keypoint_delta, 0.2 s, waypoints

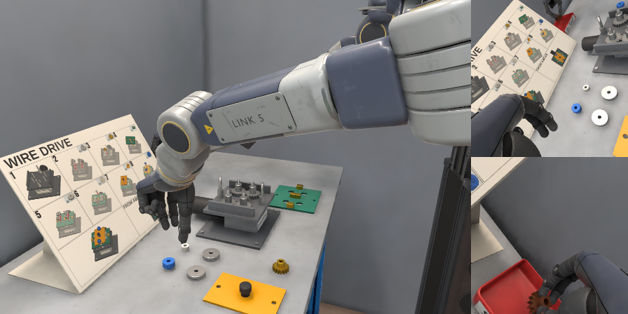R -239 399 1131, -14 99 0, -99 -14 -2, 8, tips 15 35 124, 24 58 125, 6 58 125, -10 43 56, -22 42 51. L -102 314 538, 0 100 0, 54 0 -84, 38, tips 15 -20 124, 24 -73 126, 7 -73 125, -10 -40 66, -21 -39 60. Base. Camera 486, 0 33 94, 100 0 0

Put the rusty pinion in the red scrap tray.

R498542500494499501509502501t503520493i498488495m499492496r500499501l500500500 L500500500501499500501500500t500500500m499500500r500500500l500500499 B500500500
